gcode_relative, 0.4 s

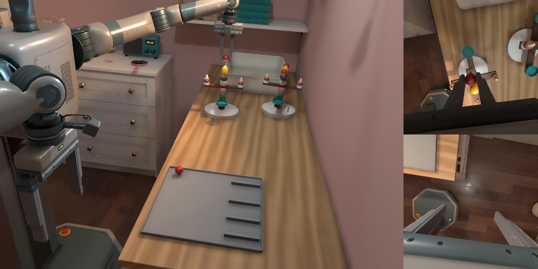R 343 -409 227, 0 0 -100, 0 -100 0, 128. L 571 714 264, -1 0 -100, 100 -1 -1, 29. Base. Camera 685 -894 698, -11 88 -47, 99 16 5

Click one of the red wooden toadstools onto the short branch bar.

T2 G91 G1 X0.1 Y-1.0 Z-7.2 A0.0 B-0.4 C0.0 S13.8
